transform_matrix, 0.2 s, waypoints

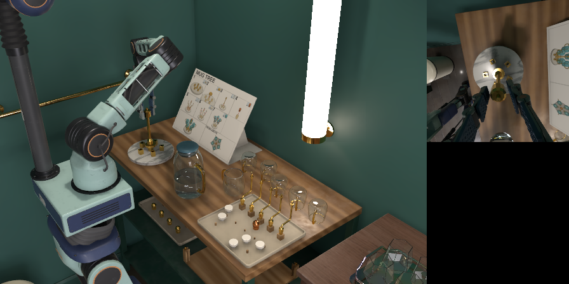R 432 403 1002, 0 0 -100, 99 13 0, 40. Base. Camera -392 -1197 1894, 51 70 -51, 80 -59 -2
matrix: -0.135 0.991 -0.004 0.432 0.991 0.135 -0.003 0.403 -0.002 -0.005 -1.000 1.002; gripper: 0.040
base: 0.000 0.000 0.000

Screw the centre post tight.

matrix: -0.589 0.808 -0.010 0.433 0.808 0.589 -0.007 0.402 0.000 -0.012 -1.000 1.002
